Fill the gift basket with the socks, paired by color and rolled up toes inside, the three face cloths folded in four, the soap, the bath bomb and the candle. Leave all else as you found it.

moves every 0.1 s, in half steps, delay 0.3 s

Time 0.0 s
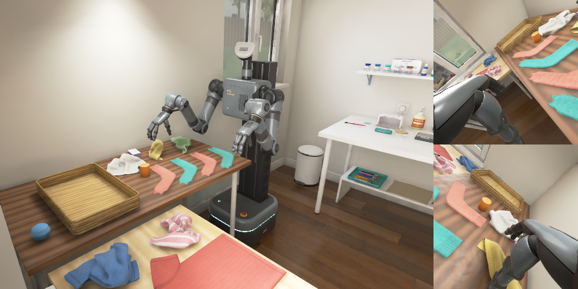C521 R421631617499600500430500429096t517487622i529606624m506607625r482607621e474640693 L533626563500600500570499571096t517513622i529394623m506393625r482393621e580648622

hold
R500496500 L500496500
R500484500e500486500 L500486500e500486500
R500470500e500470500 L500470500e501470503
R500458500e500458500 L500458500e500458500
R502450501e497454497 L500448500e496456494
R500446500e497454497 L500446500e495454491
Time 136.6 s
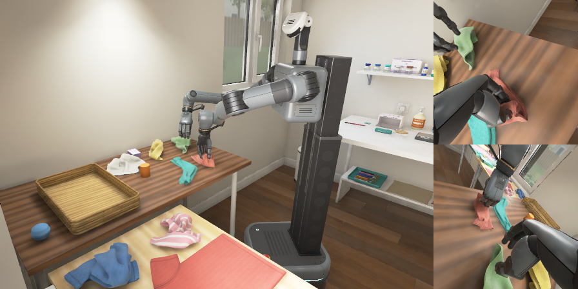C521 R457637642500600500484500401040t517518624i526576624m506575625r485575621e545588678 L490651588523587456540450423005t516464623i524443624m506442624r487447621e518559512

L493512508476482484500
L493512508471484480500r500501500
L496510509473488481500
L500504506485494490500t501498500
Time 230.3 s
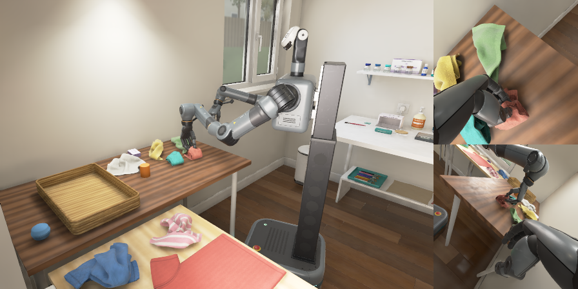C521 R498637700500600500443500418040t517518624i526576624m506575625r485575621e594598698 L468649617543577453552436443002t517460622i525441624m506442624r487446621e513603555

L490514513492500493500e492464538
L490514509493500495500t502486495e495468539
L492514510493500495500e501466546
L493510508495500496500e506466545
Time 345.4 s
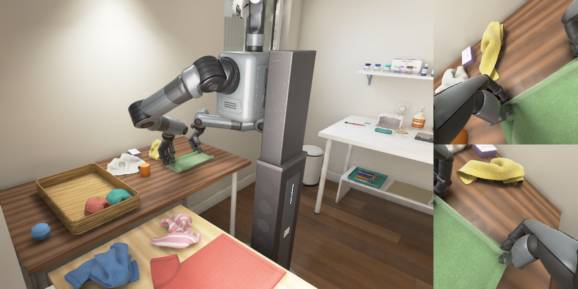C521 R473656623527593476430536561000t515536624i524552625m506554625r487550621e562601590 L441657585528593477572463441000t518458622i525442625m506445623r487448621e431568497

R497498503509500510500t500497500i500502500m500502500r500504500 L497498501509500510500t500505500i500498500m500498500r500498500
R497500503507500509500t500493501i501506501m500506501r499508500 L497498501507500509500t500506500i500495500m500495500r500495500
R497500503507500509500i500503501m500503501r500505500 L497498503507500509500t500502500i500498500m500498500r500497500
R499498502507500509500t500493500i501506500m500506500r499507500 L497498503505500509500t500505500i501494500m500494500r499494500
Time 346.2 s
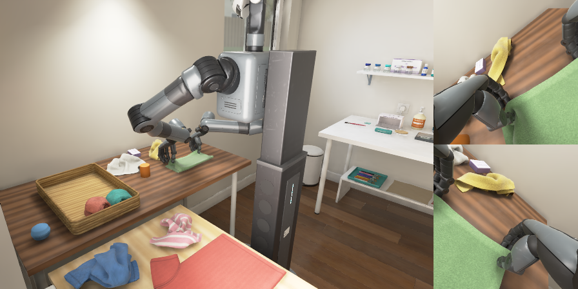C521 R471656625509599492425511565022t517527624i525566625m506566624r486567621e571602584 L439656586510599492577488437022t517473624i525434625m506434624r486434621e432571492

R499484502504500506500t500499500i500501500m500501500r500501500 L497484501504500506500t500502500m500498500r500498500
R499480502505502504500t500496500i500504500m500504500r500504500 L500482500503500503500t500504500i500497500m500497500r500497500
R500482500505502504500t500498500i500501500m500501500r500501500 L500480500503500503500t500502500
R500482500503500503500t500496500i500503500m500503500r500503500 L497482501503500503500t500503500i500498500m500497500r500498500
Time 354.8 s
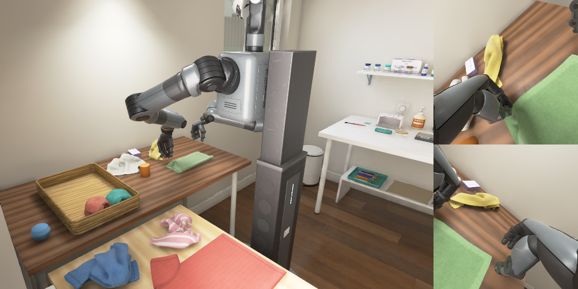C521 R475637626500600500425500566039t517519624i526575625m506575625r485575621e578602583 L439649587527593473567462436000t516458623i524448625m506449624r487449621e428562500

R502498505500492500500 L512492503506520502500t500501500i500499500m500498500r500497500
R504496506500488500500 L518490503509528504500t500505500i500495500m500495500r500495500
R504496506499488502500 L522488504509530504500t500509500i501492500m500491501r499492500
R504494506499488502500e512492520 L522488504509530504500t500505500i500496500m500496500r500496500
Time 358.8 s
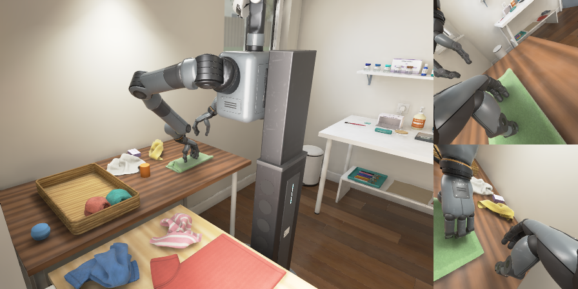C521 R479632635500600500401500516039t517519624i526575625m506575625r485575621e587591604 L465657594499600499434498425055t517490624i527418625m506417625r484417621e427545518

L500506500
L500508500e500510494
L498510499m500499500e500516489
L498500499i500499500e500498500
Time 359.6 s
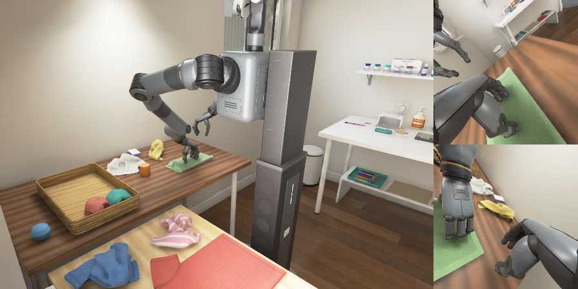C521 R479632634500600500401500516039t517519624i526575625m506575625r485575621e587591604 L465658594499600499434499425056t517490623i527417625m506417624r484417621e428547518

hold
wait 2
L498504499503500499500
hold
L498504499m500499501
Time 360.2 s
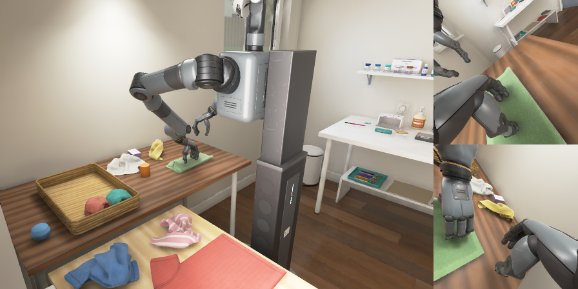C521 R479632635500600500401500516039t517519624i526575625m506575625r485575621e587591604 L465658594499600499434499425056t517489623i527417625m506417624r484417621e428546518

L498504499501500498500
L498506499t499500501
L498506499501500498500
L498504499503500499500
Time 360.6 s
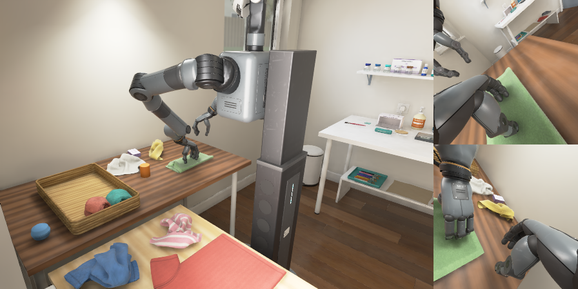C521 R479632634500600500401500516039t517519624i526575625m506575625r485575621e587591604 L465658594500600500434500425056t517489623i527417625m506417625r484417621e428547518

Lt499500500
hold
Lt499498499i500503500m500502499r500505500
Lt500494499i500506500m500504499r501506500
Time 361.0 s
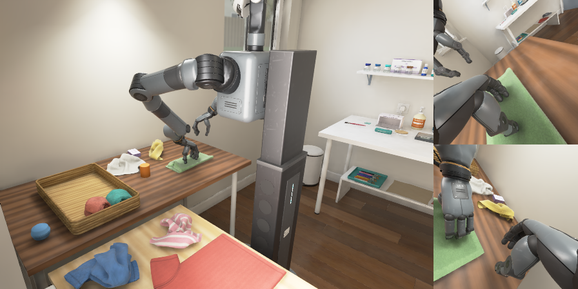C521 R479632634500600500401499516039t517519624i526575625m506575625r485575621e587591604 L465658594501600502434502425056t517489624i527417625m506417625r484417621e427547517

Lt500489499i499508500m500505499
Lt501482498i499511499m500507499r500504500
Lt501484498i499510499m500507500r500505500
Lt500490499m500506500r501506500
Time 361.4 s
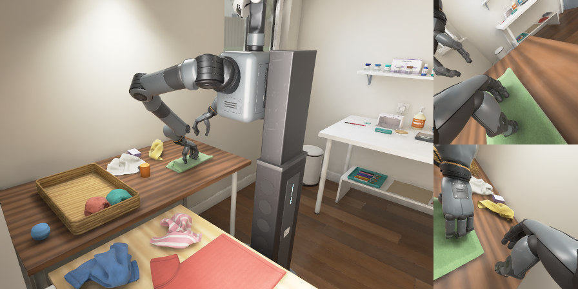C521 R479632635500600500401500516039t517519624i526575625m506575625r485575621e587591604 L465658594501600502434502425049t517486623i526421625m506420624r485422621e427547517

L503506499t500497500m500504500r501506500
Lt500503500i500500501m500501500r500502500
Lt500508501i500496501m500498501r500496500
Lt499510502i501493501m500496501r499493500
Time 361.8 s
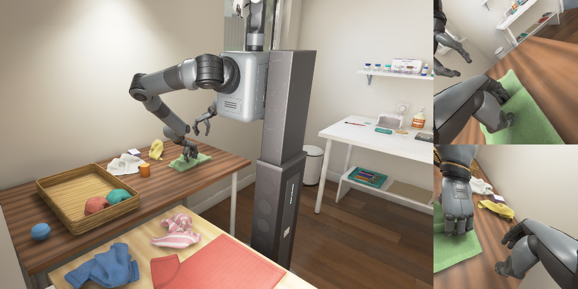C521 R479632635500600500401500516039t517519624i526575625m506575625r485575621e587591604 L465658594501600502434502425028t518472622i526429624m506427624r485428621e427547517

Lt499511502m500495501
Lt499510501i501493500
L499506497t500509500m500497500
Li500496500m500498500
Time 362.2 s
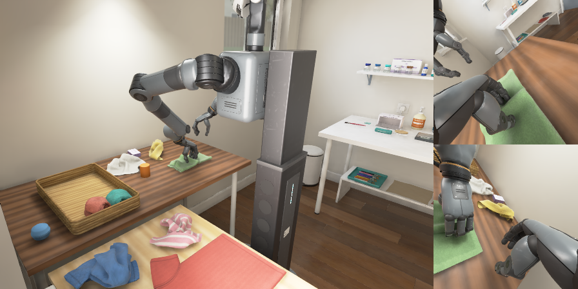C521 R479632635500600500401500516039t517519624i526575625m506575625r485575621e587591604 L465658594501600502434503425035t517478623i526426625m506425624r485424621e427547517

Lt500501500i500499500m500499500r500503500
Lt501491500i500504500m500502500r500505500
Lt501483498i499508499m500504499
L501504498t502477495i499512498m500507499r500503500
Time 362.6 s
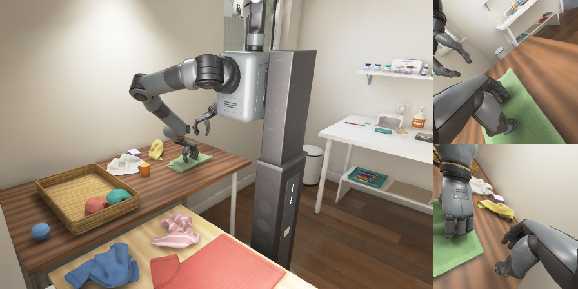C521 R479632635500600500401500516039t517519624i526575625m506575625r485575621e587591604 L465658594501600502434502425045t517484623i526422625m506422624r485423621e427547517

Lt502480495i499511498m500506499r500503500
L501504498t501488497i499508499m500506500r500504500
L501504498t500499501i500503500r500505500
L499504497t499505503i500500501r500504500
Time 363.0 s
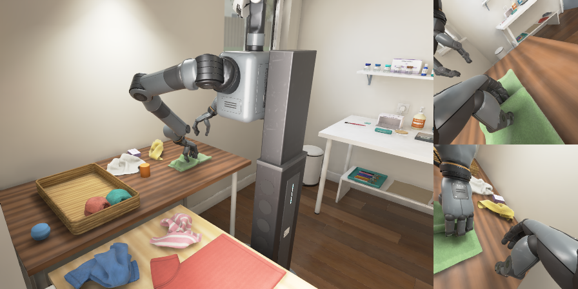C521 R479632635500600500401500516039t517519624i526575625m506575625r485575621e587591604 L465658594501600502434502425021t518467621i526430623m506427623r485428621e427547517

L499506497t499506503r500504500
Lt499505502r500503500
Lt499504501r500503500
Lt499506501i500498501m500500501r500499500
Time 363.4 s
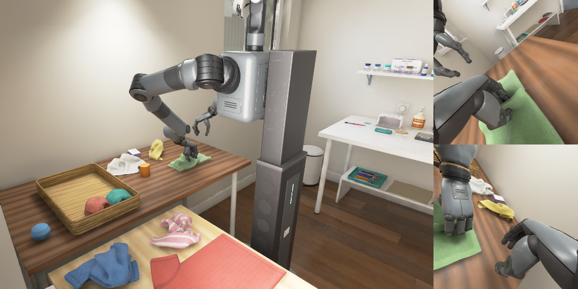C521 R479632635500600500401500516039t517519624i526575625m506575625r485575621e587591604 L465659594501600502434503425015t518464621i525434624m506431624r486433621e427547517

Lt499510502i500496501m500498501r500496500
Lt499512502i500495501r499494500
Lt500511502m500497501
Lt500510501i500495501
L499506497t500510501
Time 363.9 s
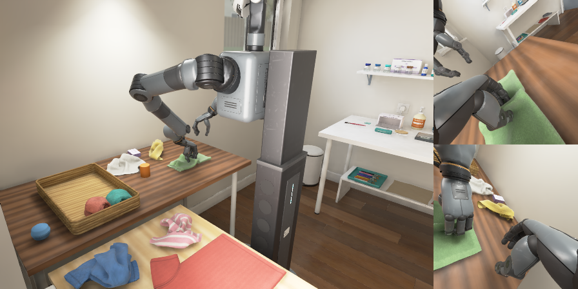C521 R479632635500600500401500516039t517519624i526575625m506575625r485575621e587591604 L465658594501600502434503425018t517468622i525434624m506431624r486434621e427547517

Lt500509501i500496501m500498501r500499500
Lt500502500i500499500m500499500r500502500
Lt500494499i500503499m500501499r501506500
L501506498t501487498i499507499m500503499
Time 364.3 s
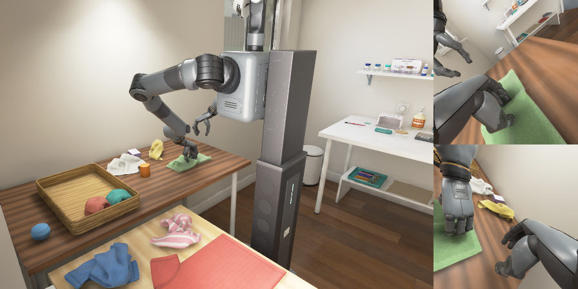C521 R479632635500600500401500516039t517519624i526575625m506575625r485575621e587591604 L465658594501600502434502425030t517476623i526430625m506429624r485429621e427547517

L501504498t502481496i499510498m500505499
Lt502481495i499510498m500505499
L501506498t501486496i499508498m500505499r500502500
Lt500493499r500503500
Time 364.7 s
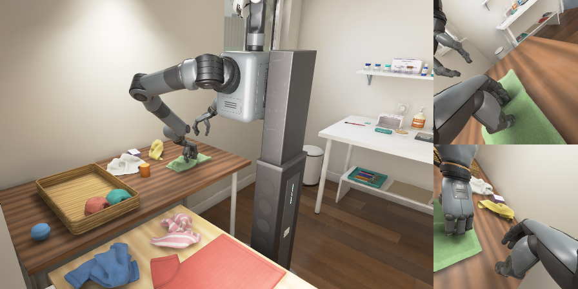C521 R479632634500600500401500516039t517519624i526575625m506575625r485575621e587591604 L465658594501600502434502425022t517470622i525433624m506431624r486434621e427547517

Lt500499500i500503499m500503500
Lt500498499r500503500
Lt500499500i500503500m500503500
L499506497t500497500i500504500
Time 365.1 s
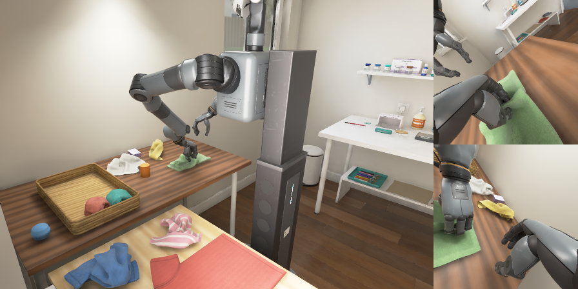C521 R479632635500600500401500516039t517519624i526575625m506575625r485575621e587591604 L465659594501600502434503425008t518461620i525438623m506434623r486437621e427547517

Lt501491497i499508498m500505499
Lt501488496i499509498m500506499r500502500
Li499509497
Lt501488496r500502500
Lt501487495i499510497m500506498r500502500
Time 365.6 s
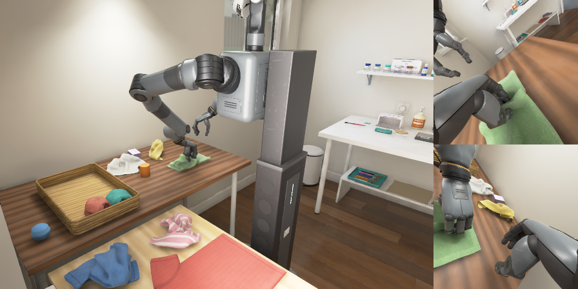C521 R479632635500600500401500516039t517519624i526575625m506575625r485575621e587591604 L465658594501600503434503425007t518461621i525438624m506436624r486439621e427547517

hold
hold
Lr500501500
L499506497
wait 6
L499498497
L499488497
L501482498498500499500t501487495r500501500
L502478501
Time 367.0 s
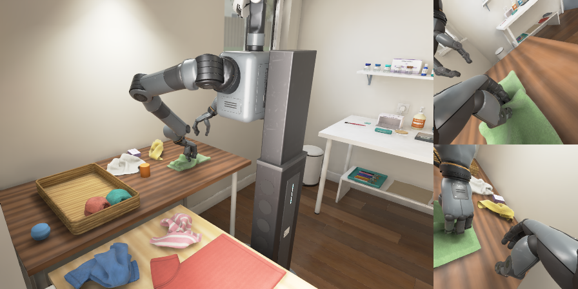C521 R479632635500600500401500516039t517519624i526575625m506575625r485575621e587591604 L465658594501600503434503425006t518461621i525439624m506438624r486442621e427547517

L502478501
L500478500i499510497
L500478500497502501500
L502476501m500505499
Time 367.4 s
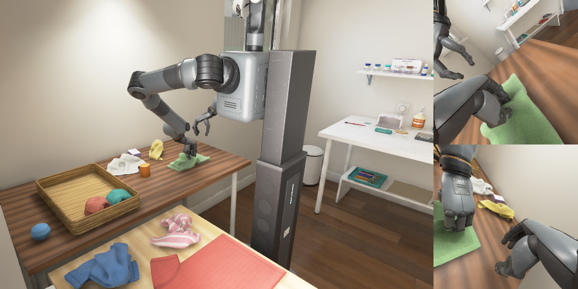C521 R479632635500600500401500516039t517519624i526575625m506575625r485575621e587591604 L465654594502600502434502425005t518461621i525439624m506438624r487443621e426545516

L501468498500498500500t501486495
L500462496500494500500i499510496r500501500
L500458496498494499500i499511496m500506498
L499454497498496499500t501485495
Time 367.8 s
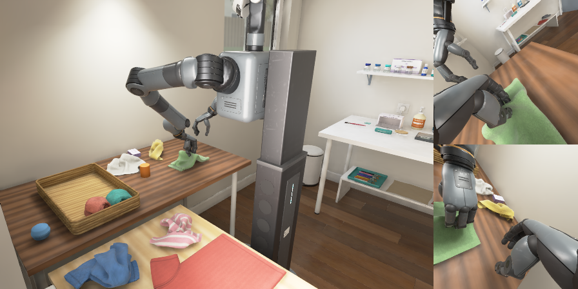C521 R479632635500600500401500516039t517519624i526575625m506575625r485575621e587591604 L465649594501600501434501425005t518461621i525440624m506439624r487443621e425541516

L499454497499496502500r500501500
L501458496499494502500
L501458496500494500500i499512496r500501500
L500456496500496500500t502485494
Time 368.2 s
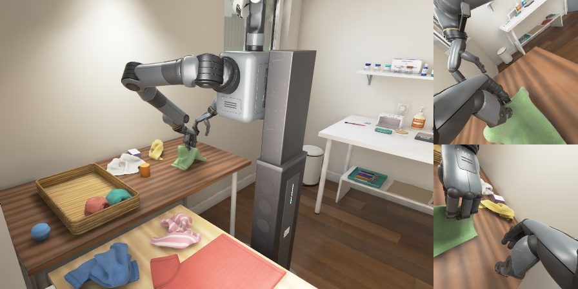C521 R479632635500600500401500516039t517519624i526575625m506575625r485575621e587591604 L465639593501600500437500422005t518460622i525439624m506439624r487444621e422535510

L500454496500496500500m500507498
L500456496498494499500
L500458496497494501500r500501500
L499460497499496502500m500507497
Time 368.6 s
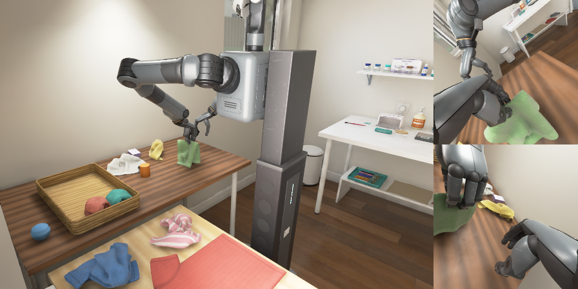C521 R479632635500600500401500516039t517519624i526575625m506575625r485575621e587591604 L465630593500600500440500420004t517460622i525439625m506439625r487444621e421532507

L501474498500498500500t502484494i499513496
hold
hold
Lr500501500
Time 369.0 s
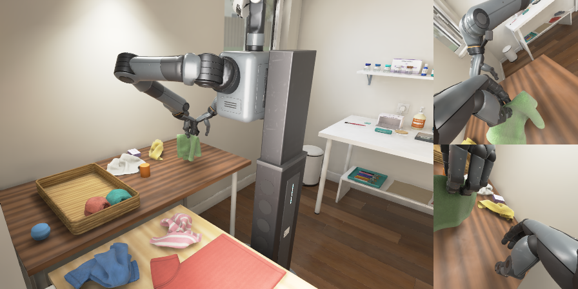C521 R479632635500600500401500516039t517519624i526575625m506575625r485575621e587591604 L464622592500600499443499418004t517460622i525439625m506439625r487445621e420528503

Lm500507497
Lt502483493
hold
hold
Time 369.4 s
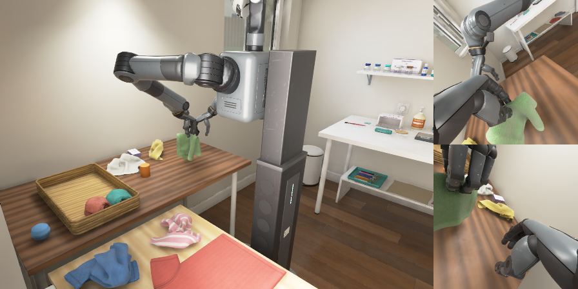C521 R479632635500600500401500516039t517519624i526575625m506575625r485575621e587591604 L464621592500600499443499418004t517461622i525440625m506439625r487445621e420527502

hold
hold
hold
hold
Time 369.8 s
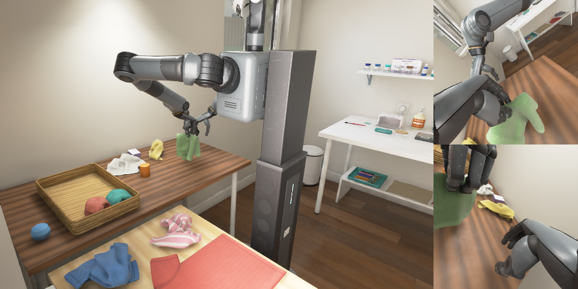C521 R479632635500600500401500516039t517519624i526575625m506575625r485575621e587591604 L465621592500600499443499418004t517460622i525440625m506439625r487446621e420527502

L496508494503498499500
L493518486506498496500
L491522484506500496500
L490520483508500497500
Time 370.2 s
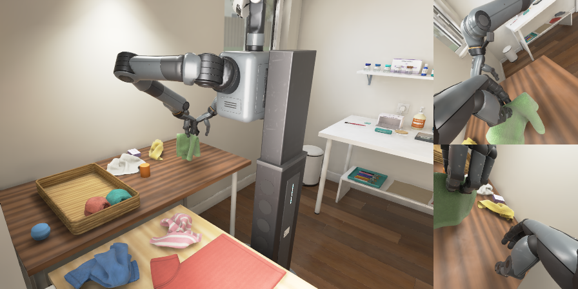C521 R479632635500600500401500516039t517519624i526575625m506575625r485575621e587591604 L464621592500600500443500418004t517460622i525440625m506439625r487446621e420527502

L487520480508500497500
L488518476506500496500
L486516475506500496500
L486516475506500496500
